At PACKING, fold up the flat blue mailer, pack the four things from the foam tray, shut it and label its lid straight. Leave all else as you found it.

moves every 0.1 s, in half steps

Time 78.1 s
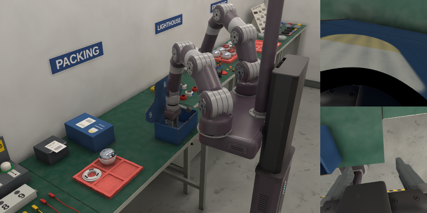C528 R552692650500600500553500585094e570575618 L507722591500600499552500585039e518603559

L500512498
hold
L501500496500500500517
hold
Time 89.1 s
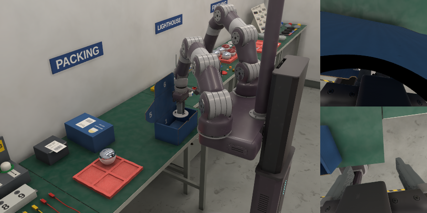C528 R552692650500600500553500585094e571576617 L519708609500600499553500585014e528600562

L500594498
L503592496
L503568496
L501544496
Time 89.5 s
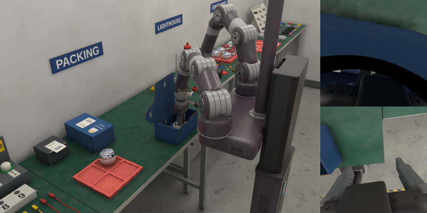C528 R552692650500600500553500585094e571576617 L519725609500600499553501585014e527614566

L500522498
L500514498
hold
L500506498502500500493
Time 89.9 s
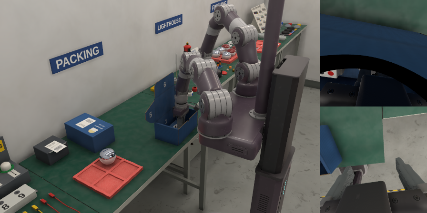C528 R553692650500600500553500585094e571576617 L519729609500600500553500585014e527617567

L500506498500500500493
L500504498500500500495
hold
hold
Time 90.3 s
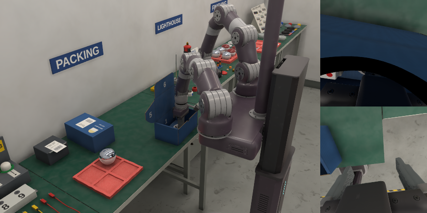C528 R552692650500600500553500585094e571576617 L519729609500600500553500585000e527617567

hold
L500452498
L500406498
L500380498
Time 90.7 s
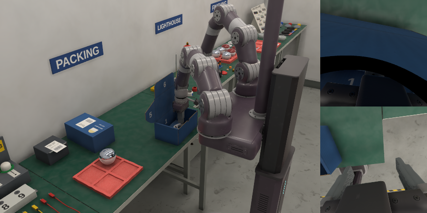C528 R552692650500600500553500585094e571576617 L519718609500600500553500585000e528609565

L500384492
L488390477
L474406456498498500540
L458442428498498500540
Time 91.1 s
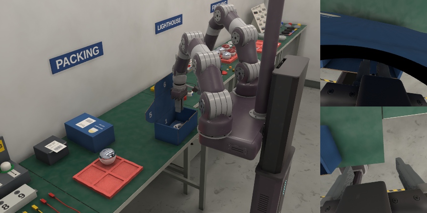C528 R553692650500600500553500585094e571576617 L515697603500600500552500585033e527592557

L448474408498500500540
L444492396500502500540
L442496396500500500536
L442498396
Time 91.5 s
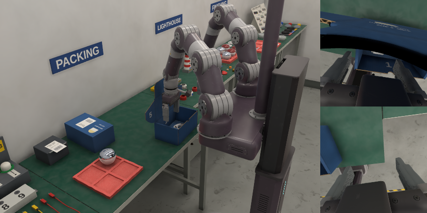C528 R552692650500600500553500585094e571576617 L503696583500600501552499585094e520582546

L442498396
L442498394
L442498394
L442498396498500502500
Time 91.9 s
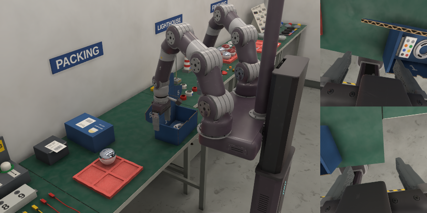C528 R552692650500600500553500585094e571576617 L492696562501600501552499585094e513578535

L439500398
L432500404
L422502414
L407506436
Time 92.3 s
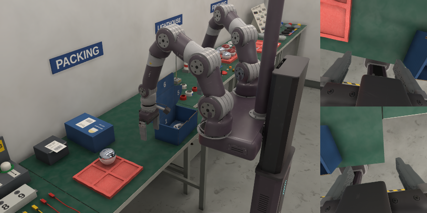C528 R552692650500600500553500585094e571576617 L477696544501600501552499585094e504577524

L394508460
L386510477498500502500
L385512482
L385512484498500502500
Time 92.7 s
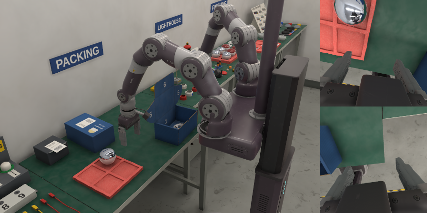C528 R552692650500600500553500585094e571576617 L454699539501600500552499585094e491584520

L383510484
L385510484
L393510486
L432506492
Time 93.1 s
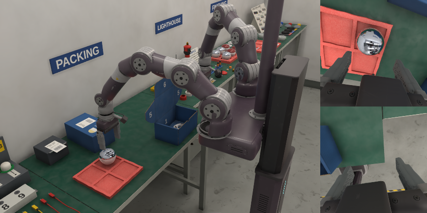C528 R552692650500600500553500585094e571576617 L431702537501600500552499585094e479596518

L474500497
hold
hold
L494524499
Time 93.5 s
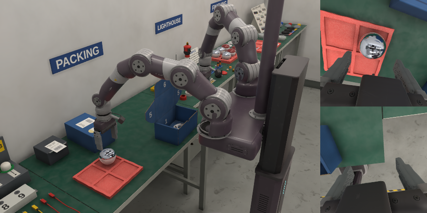C528 R553692650500600500553500585094e571576617 L430702537500600500552500585094e478598518

L488552498
L490562498
L496558497
L502554498
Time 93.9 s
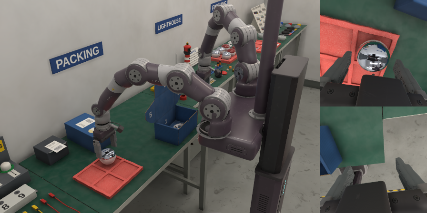C528 R552692650500600500553500585094e571576617 L428715536501600500552500585094e474607519

L504552499
L502534500
L500518498
hold
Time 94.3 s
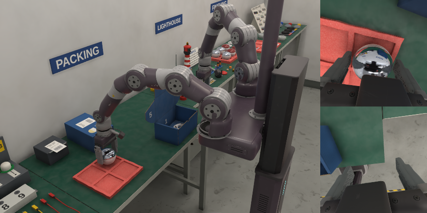C528 R552692650500600500553500585094e571576617 L428721536501600500552500585094e472613519

hold
hold
L502498500500500500482
hold
hold
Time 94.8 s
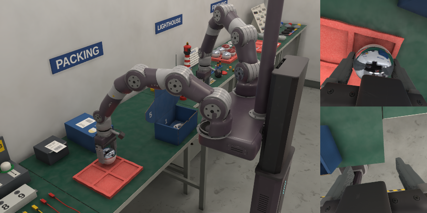C528 R552692650500600500553500585094e571576617 L428721537500600500552500585078e472613519

hold
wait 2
L506454499
L518414500
L548410504
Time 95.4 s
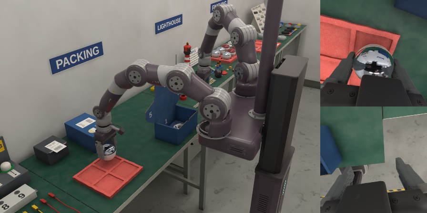C528 R552692650500600500553500585094e571576617 L429713537500600500552500585079e475606519

L584436507500500500500
L602456511
L610468510
L612474511
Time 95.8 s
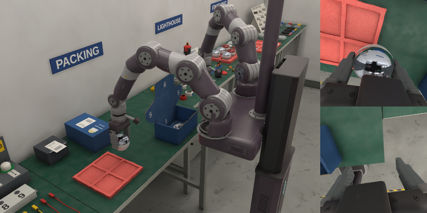C528 R552692650500600500553500585094e571576617 L448703539499600500552500585079e486590520

L612474511
Re500500498 L610472510e554448513
L611474515
L608478532
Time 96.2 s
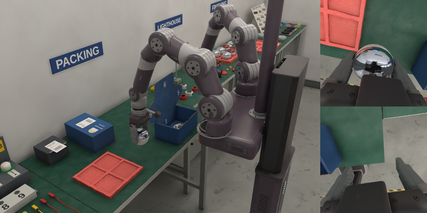C528 R552692650500600500553500585094e571576617 L471698541499600500552501585079e498579523

L595484552
L581490572
L570494588
L562496596502500498500
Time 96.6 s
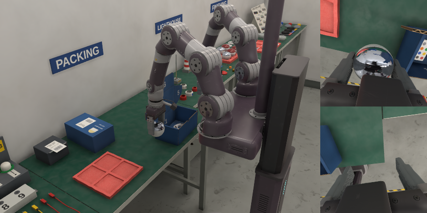C528 R552692650500600500553500585094e571576617 L488696556499600499552501585079e509577532

L560498596
L560498596
L560498596
L560498596
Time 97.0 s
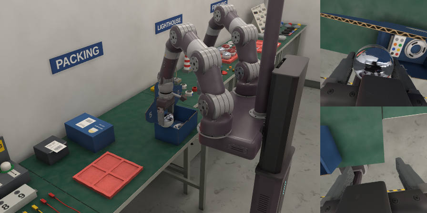C528 R552692650500600500553500585094e571576617 L498696573499600499552501585079e517580542

L560498596
L560498596
L558498596
L558496596
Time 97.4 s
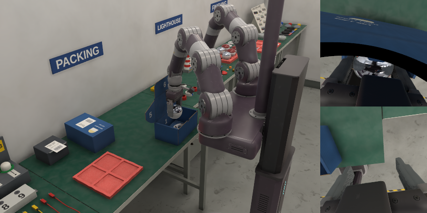C528 R552692650500600500553500585094e571576617 L511696596500600499552501585079e525586553

L555496589
L537498557
L516498522
hold
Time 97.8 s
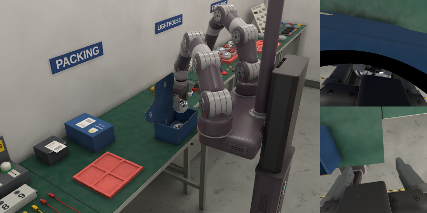C528 R553692650500600500553500585094e571576617 L519696609500600499552501585079e529592559

hold
hold
hold
L502538498
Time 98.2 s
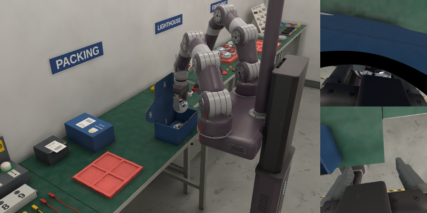C528 R552692650500600500553500585094e571576617 L519696609500600500552500585079e529592558

L505580497
L506600493
L506594493
L503570495
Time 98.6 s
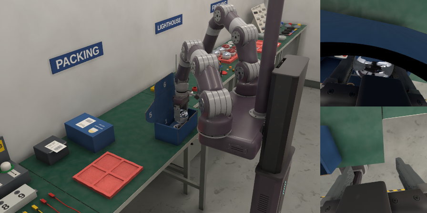C528 R552692650500600500553500585094e571576617 L519714608500600499552501585079e528604564

L503544496
L500524498
L500512498
L500504498
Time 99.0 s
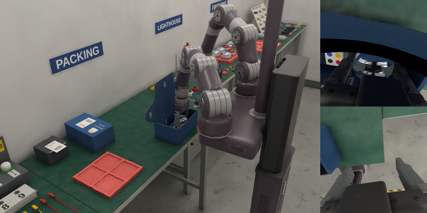C528 R552692650500600500553500585094e571576617 L519721608500600500552500585079e528609565

L501502496500500500509
hold
hold
hold
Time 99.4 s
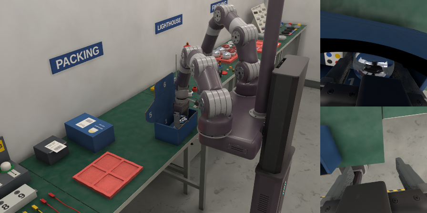C528 R552692650500600500553500585094e571576617 L519721608500600499552500585088e528610565

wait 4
L501498496
hold
hold
hold
L498458498
L499418496
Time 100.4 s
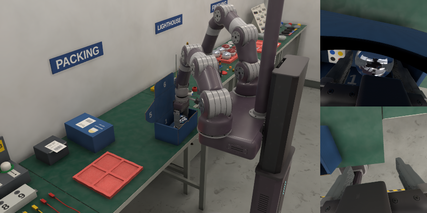C528 R552692650500600500553500585094e571576617 L519716608500600500552500585088e528607565

L501398496
L500400490500500500506
L493418464
L487442436
